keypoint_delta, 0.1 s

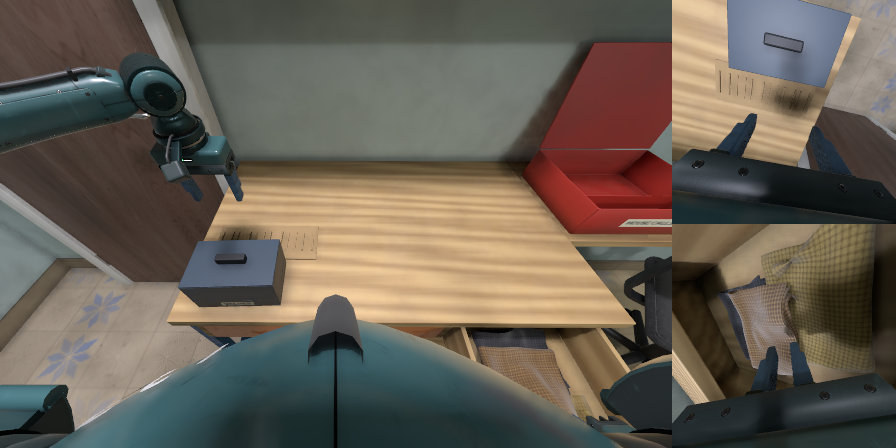R 425 585 15, -1 83 55, -1 55 -83, 18. L -239 322 363, 0 99 10, -100 0 0, 73. Base. Head 0 49. Camera 1297, 0 75 66, 100 0 0

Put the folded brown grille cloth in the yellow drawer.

R501487499500505493500502492 B500500500
